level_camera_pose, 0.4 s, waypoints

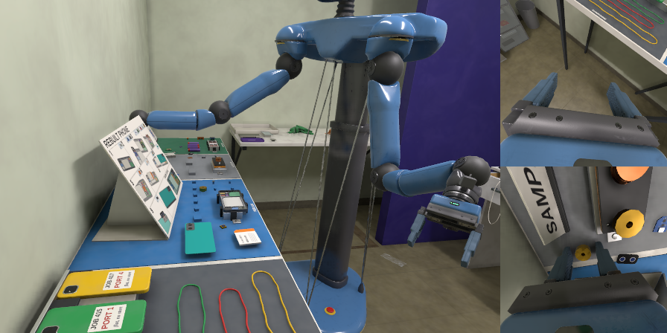R -413 424 1204, 0 100 1, 98 0 19, 44. L 422 355 602, -54 64 -54, -71 0 70, 94. Base. Camera 438, 1 29 96, 100 -4 0
R397606551500600501598500519044 L606589400446564446429500570094 B500500500

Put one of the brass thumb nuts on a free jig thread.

R397606551500600500598500519000
